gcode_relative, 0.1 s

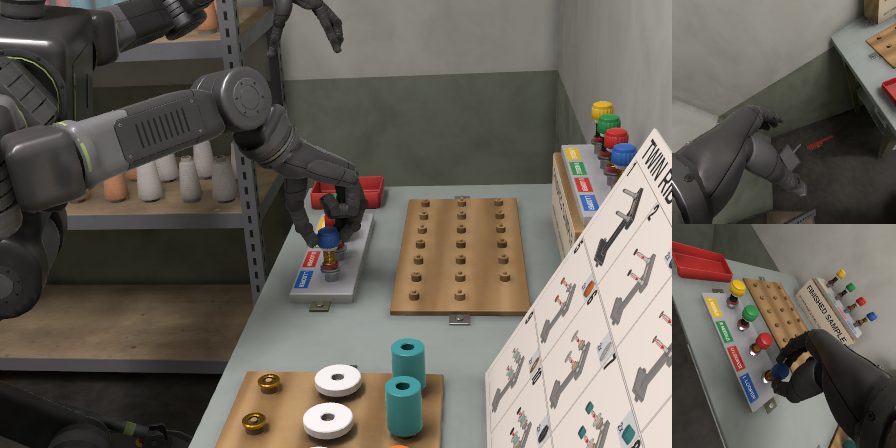R 438 -317 80, 3 2 -100, 93 36 4, 24, tips 15 27 124, 24 66 125, 6 66 126, -10 40 66, -21 39 59. L 468 252 196, 0 0 -100, -100 0 0, 96, tips 15 12 123, 21 -106 124, 4 -106 125, -13 -107 122, -28 -104 102. Base. Camera 362 -1309 508, 8 92 -39, 99 -12 -7

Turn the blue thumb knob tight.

T1 G91 G1 X0.0 Y0.0 Z0.0 A0.0 B0.0 C-3.0 S8.2
T1 M100 (thumb) -0.4 1.8 -0.5
T1 M100 (index) 0.1 -2.1 -0.3
